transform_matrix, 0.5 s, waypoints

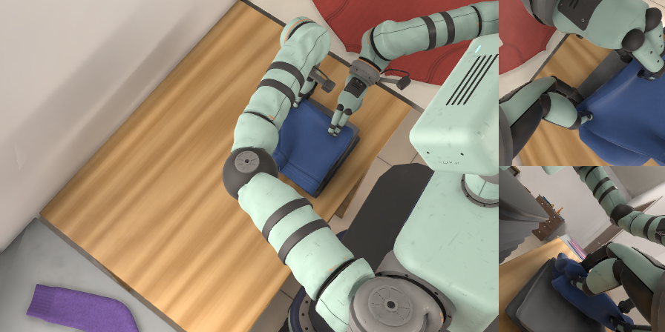R 321 -128 74, 3 54 -84, 5 84 55, 2, tips 14 33 103, 18 47 105, 8 48 105. L 420 -138 75, 4 54 -84, 5 84 54, 2, tips 13 -33 103, 18 -47 105, 4 -48 105. Base. Camera 187 426 1177, 20 -32 -92, -84 -54 1
right matrix: -0.998 0.046 0.035 0.321 0.057 0.837 0.544 -0.128 -0.004 0.546 -0.838 0.074; gripper: 0.002; thumb: 0.014 0.033 0.103; index: 0.018 0.047 0.105; middle: 0.008 0.048 0.105
left matrix: -0.998 0.047 0.035 0.420 0.059 0.843 0.535 -0.138 -0.004 0.536 -0.844 0.075; gripper: 0.002; thumb: 0.013 -0.033 0.103; index: 0.018 -0.047 0.105; middle: 0.004 -0.048 0.105
base: 0.000 0.000 0.000

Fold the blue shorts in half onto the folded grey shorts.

right matrix: -0.999 0.040 0.031 0.320 0.050 0.833 0.551 -0.133 -0.003 0.552 -0.834 0.072; gripper: 0.000; thumb: 0.019 0.069 0.079; index: 0.016 0.020 0.090; middle: 0.004 0.033 0.097
left matrix: -0.999 0.043 0.026 0.420 0.050 0.835 0.548 -0.141 0.002 0.548 -0.836 0.071; gripper: 0.000; thumb: 0.019 -0.069 0.080; index: 0.016 -0.022 0.090; middle: 0.004 -0.035 0.098
